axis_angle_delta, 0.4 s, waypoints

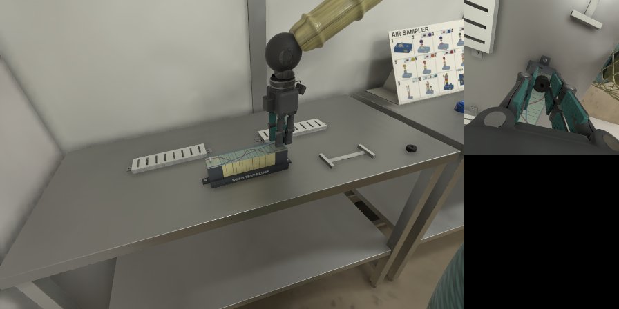R 631 94 97, 0 1 -100, -100 -4 0, 25. Base. Camera 95 359 457, 80 -17 -57, -27 -96 -10

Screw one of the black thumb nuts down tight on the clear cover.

position: -0.2 0.0 -0.1; rotation: 0.00 0.01 -1.00 50.7; gripper: 0.0
base: 0.0 0.0 0.0
